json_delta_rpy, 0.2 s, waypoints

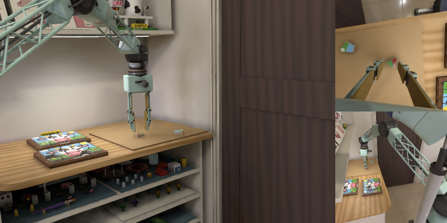R 921 436 63, -1 0 -100, -96 29 0, 54. Base. Camera 8 -885 425, 62 76 -18, 77 -64 -3

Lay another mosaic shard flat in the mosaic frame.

{"arm": {"position": {"x": -0.6, "y": 0.8, "z": -8.5}, "rotation": {"roll": 0.3, "pitch": -0.3, "yaw": 0.0}}}
